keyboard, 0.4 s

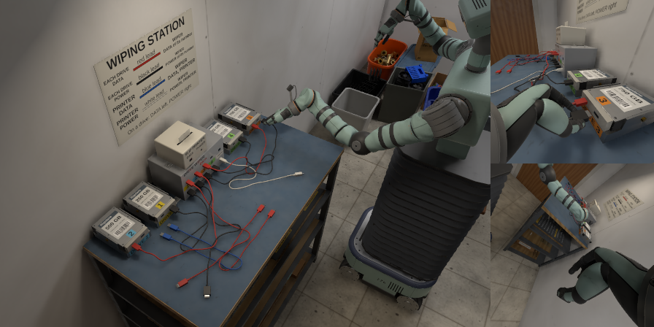R 607 900 1635, -9 98 15, -84 0 -54, 19, tips 12 17 104, 12 61 105, 6 36 62. L 89 1078 1307, -63 67 39, 53 0 85, 8, tips 14 -25 104, 13 -54 105, 6 -38 53. Base. Camera 1132, 0 71 70, 100 0 0

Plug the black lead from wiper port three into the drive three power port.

R> s1 L> a4 f6 w2 q1 x8 thumb -1 7 3 index -1 -7 3
